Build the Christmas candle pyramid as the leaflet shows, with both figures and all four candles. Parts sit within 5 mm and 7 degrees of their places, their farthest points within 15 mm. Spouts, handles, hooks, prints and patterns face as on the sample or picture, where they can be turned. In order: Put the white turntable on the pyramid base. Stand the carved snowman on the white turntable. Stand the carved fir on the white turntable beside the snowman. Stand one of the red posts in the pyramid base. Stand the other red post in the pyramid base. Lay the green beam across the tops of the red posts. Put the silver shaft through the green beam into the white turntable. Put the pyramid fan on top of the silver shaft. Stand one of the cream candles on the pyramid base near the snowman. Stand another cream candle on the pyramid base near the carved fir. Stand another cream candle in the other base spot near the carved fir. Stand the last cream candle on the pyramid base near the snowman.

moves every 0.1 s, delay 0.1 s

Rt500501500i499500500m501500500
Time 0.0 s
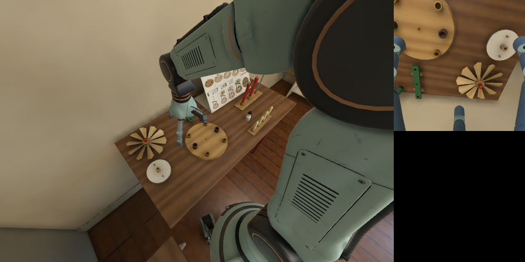C554 R485613335499600500406499467142t500418647i571541647m429541647e532509274

R498502499500499500500t500512500i490494500m510494500
R495506497500498500500
R489513493500496500500t500511499i491495499m509495499
R482521489500493500500t500507499i491495499m509495499
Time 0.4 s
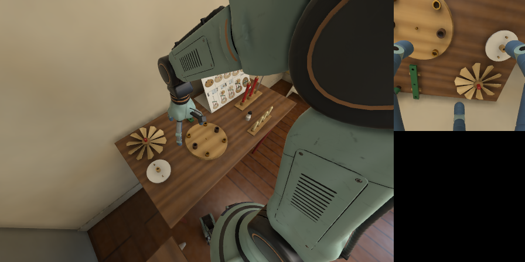C554 R483616333499600500407499464124t500430647i560535647m439535647e530510275

R477529485500490500500t500506500i490495500m510495500
R473534483500487500500t500505500i490494500m510494500
R472535483500486500500t500506500i489494500m511494500
R472536483500486500500t500507500i490494500m510494500
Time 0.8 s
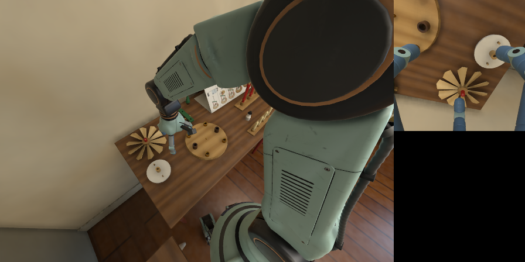C554 R471630326500600500415500447101t500438647i549528647m451528647e521514280

R473535482500486501500t500508500i490494500m510494500
R472536481500485501500t500508500i490494500m510494500
R473535482500486500500t500509500i490494500m510494500
R473533483500487500500t500509500i490494500m510494500
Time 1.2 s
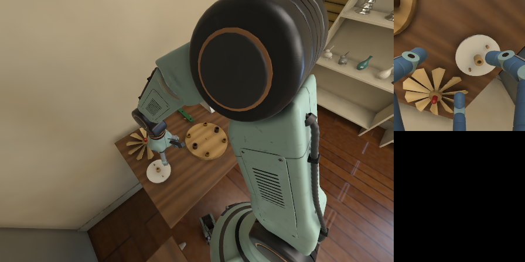C554 R459646318501600500429501430076t500448646i537522647m463522647e508521285

R475529485499489501500t500510500i490494500m510494500
R479525487499492501500t500512500i490494500m510494500
R486518490500495500500t500512500i496497500m504497500
R491511494t500512500i495497500m504497500
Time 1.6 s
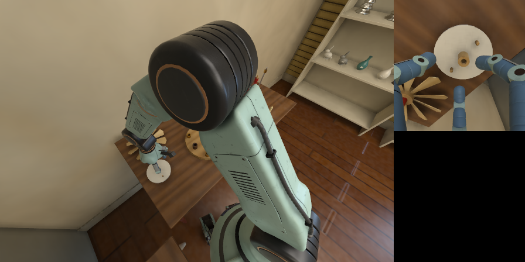C554 R449657312501600500439500421049t500463647i527515647m473515647e498527287

R496506497500499501500t500512500m503498500
R499503499t500509498i485492495m515492495
Rt500504500i499499500m502499500
Rt500511496i486492494m514492494
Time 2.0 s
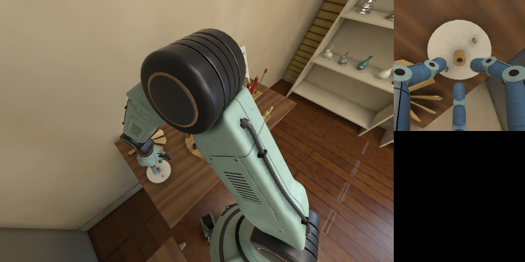C554 R449659312500600500439500421030t500473646i518510645m482510645e497528287

Rt500500501i506503502m494503502
R500504500i505503502m495503502
R501510500
R501517499500499500500
